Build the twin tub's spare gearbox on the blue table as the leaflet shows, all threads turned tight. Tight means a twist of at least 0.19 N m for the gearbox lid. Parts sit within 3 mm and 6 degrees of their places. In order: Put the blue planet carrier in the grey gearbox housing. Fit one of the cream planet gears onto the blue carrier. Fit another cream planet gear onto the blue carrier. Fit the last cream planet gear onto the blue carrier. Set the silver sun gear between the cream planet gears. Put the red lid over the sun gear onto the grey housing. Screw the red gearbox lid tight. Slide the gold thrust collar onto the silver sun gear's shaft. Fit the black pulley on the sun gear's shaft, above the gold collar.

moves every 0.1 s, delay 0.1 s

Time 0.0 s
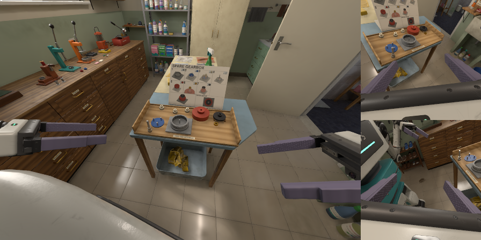C544 R548567279409541510529544585128e619578209 L435575311570552548569466436128e398603238 E522544

hold
B504500504
B514500515
B528501530
R500501503 L500501502 B541502544
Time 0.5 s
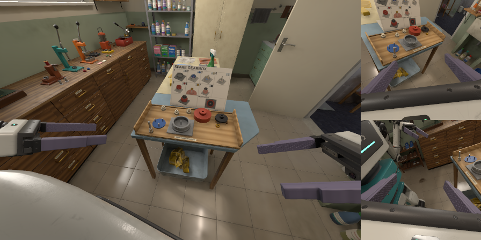C544 R548567280409541510529543585128e620578210 L435575311570552549569466436128e398603238 E522544

B551502554
B558503561
B560503564
B559503563
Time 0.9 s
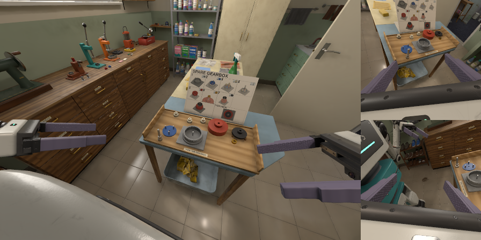C544 R548567279409541510529544585128e619578210 L435575311570552549569466436128e398603237 E522544

B554503557
L499500499 B546503549
B535502538
B522501525
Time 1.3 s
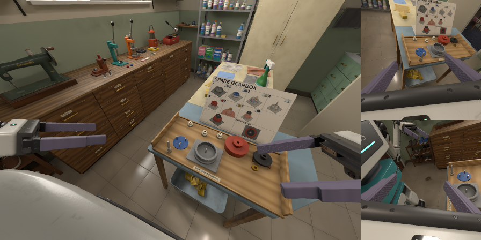C545 R548567279409541509528544585128e619578209 L435575310570552548569466436128e398602237 E522544

L501499499 B508500510
hold
R500499498
hold
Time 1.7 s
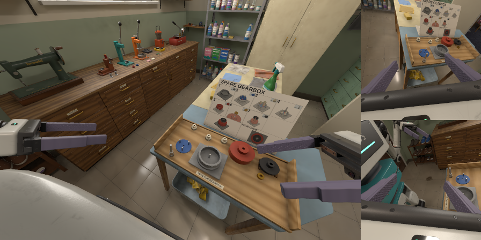C544 R548567279409541510529544585128e619578210 L435575311570552548569466436128e398603238 E522544

hold
hold
hold
E491503
E468510
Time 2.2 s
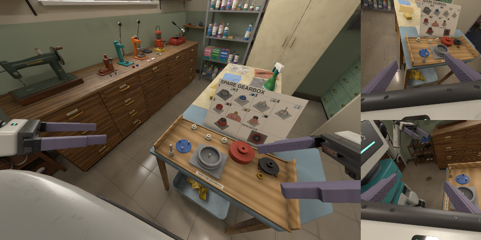C545 R547566280409541509528544585128e620578210 L435575310570552549570466437128e398602237 E521544

E438518
E414525
E409527
E426522
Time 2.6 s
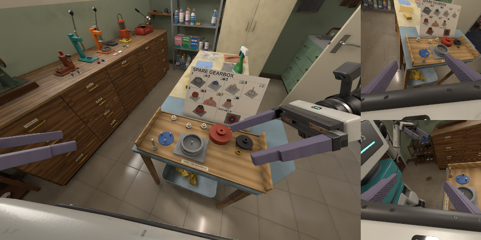C550 R529565293411541481501544590128e619576249 L413573288552552568586466461128e400601206 E503550

hold
hold
hold
hold
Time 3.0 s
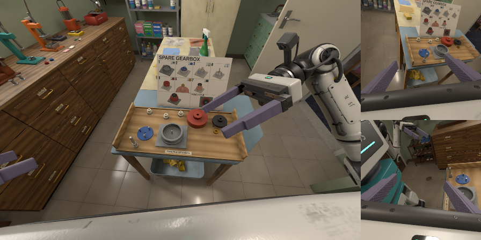C552 R519564297415541468487544589128e615575268 L405572275541552575591466474128e405600192 E495552

hold
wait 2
R507506506500505497500 L505506507499502502460e498496493
R514512512501511493500 L511512515498504504460e495491486
R518515515501514491500 L518518522498506506460e490486483
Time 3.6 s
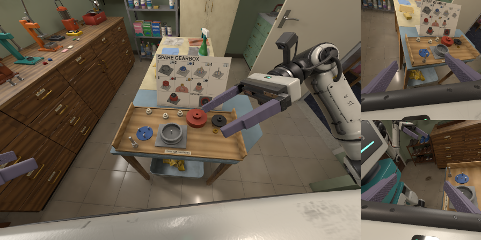C552 R521565299414544472493544590128e618573265 L407574277541554573591468473128e404598189 E495552

R519516516501515491500 L522524528498508507500e485487493
R519516517501515491500 L523527532497509508500e482492507
R520516517501515490500 L524528533497509509500
R520517516501515490500 L525528533497509509500
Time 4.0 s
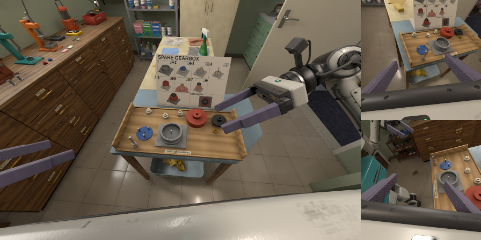C552 R530572306417556492519542589128e626567256 L416585289544562565590476463128e396593191 E495552

R521517516501516490500 L525528533497510509460
R521516516501515490500 L524527534497510509460
R521516517501515491500 L524527534497509508460
R521516517501516491500 L524528534497509508465
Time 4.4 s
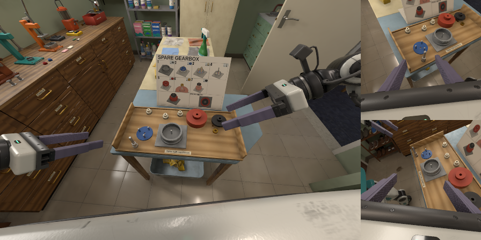C552 R539580313427568511545535582128e631559249 L427597304544571555586485450057e384588206 E495552

R522516516501515490500 L524528534497509509500e490496551
R522516515501515490500 L524527534497509509500e500503554
R522516515501515491500 L524527534497510509500e510507553
R523515515501515491500 L524527534497510509500
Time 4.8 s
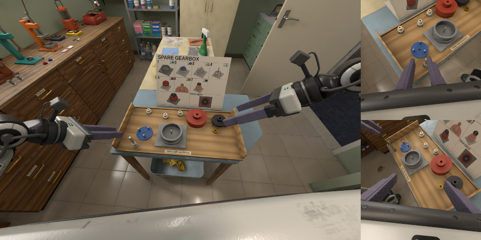C552 R548587320442577528568526569128e634551245 L438609318541579545579493439032e383588228 E495552

R523515515501515490500 L523527532497509508500
R523515515501515490500 L518528526497509508500
R523514515501516491500 L513527518498508507500
R523515514501516491500 L507522509499504504500
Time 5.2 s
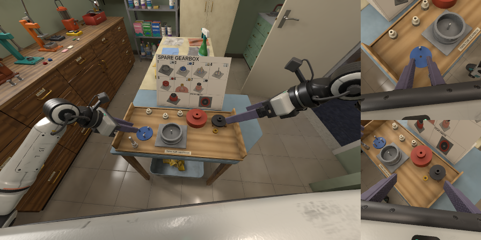C552 R559593327462583540585514551128e634550246 L447622330537586535570499429032e391591245 E495552

R522514513501515491500 L502517503
R519511512501512492500 L499509500
R515509509501509493500 L499503500
R509505505500506496500
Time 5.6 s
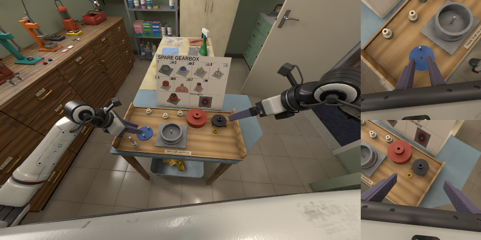C552 R567599332480586547594504534128e633555248 L448628332536587534569500427032e392592244 E495552

hold
hold
hold
hold
hold
